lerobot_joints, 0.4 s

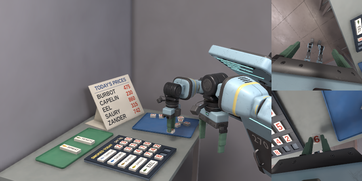R joints -35 81 69 129 90 -98 -97, 326 -460 75, 0 -1 -100, -80 -60 0, 27. L joints 145 23 -89 101 -63 96 -100, 428 62 249, 0 0 -100, 0 -100 0, 110. Torso joints 393. Base. Camera 1025 956 741, -32 -90 -28, -94 33 0
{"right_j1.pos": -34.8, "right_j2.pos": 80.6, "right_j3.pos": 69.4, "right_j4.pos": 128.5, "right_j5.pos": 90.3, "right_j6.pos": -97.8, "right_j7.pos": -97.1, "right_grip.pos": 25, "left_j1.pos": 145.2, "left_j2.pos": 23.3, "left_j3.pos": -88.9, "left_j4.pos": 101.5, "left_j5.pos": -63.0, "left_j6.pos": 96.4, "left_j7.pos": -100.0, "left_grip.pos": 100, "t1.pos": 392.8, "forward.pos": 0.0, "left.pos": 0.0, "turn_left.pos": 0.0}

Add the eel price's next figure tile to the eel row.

{"right_j1.pos": -35.8, "right_j2.pos": 101.0, "right_j3.pos": 64.3, "right_j4.pos": 125.4, "right_j5.pos": 94.2, "right_j6.pos": -87.1, "right_j7.pos": -84.6, "right_grip.pos": 19, "left_j1.pos": 145.2, "left_j2.pos": 23.3, "left_j3.pos": -88.9, "left_j4.pos": 101.5, "left_j5.pos": -63.0, "left_j6.pos": 96.3, "left_j7.pos": -100.0, "left_grip.pos": 100, "t1.pos": 392.7, "forward.pos": 0.1, "left.pos": -0.1, "turn_left.pos": 0.0}
